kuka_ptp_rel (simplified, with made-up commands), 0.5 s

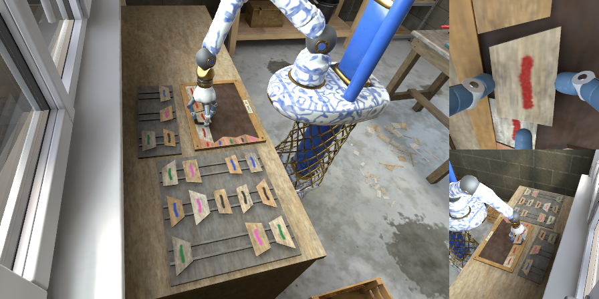R joints 25 50 30 108 -27 28 -131, 511 40 24, 4 18 -98, -88 47 5, 64, tips 0 -38 147, 34 19 147, -38 21 146. Torso joints 577. Base. Camera 699 837 781, -23 -61 -76, -96 25 10

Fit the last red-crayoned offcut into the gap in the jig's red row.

GRIP(74.4)
SET_thumb({thumb_x 0.0, thumb_y -9.8, thumb_z 0.7})
SET_index({index_x 9.2, index_y 8.2, index_z 1.0})
SET_middle({middle_x 1.8, middle_y 0.2, middle_z 0.0})
